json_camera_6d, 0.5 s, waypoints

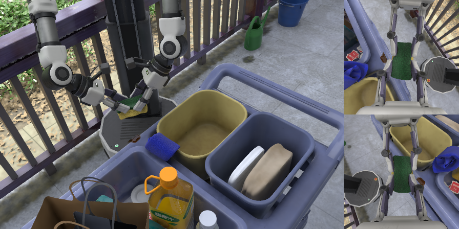R -156 -35 998, 75 33 58, 24 68 -69, 36. L -113 -43 1002, -54 70 46, -29 -67 69, 45. Camera 1699, -6 -70 -71
{"right": {"position": [-0.156, -0.035, 0.998], "rotation": [0.619, -0.657, -0.431, 0.239, 0.680, -0.693], "gripper": 0.036}, "left": {"position": [-0.113, -0.043, 1.002], "rotation": [-0.792, -0.238, -0.562, -0.285, -0.670, 0.686], "gripper": 0.045}}

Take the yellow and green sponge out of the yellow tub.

{"right": {"position": [-0.155, -0.035, 0.999], "rotation": [0.618, -0.655, -0.435, 0.235, 0.681, -0.693], "gripper": 0.034}, "left": {"position": [-0.112, -0.042, 1.001], "rotation": [-0.787, -0.236, -0.570, -0.295, -0.667, 0.684], "gripper": 0.044}}
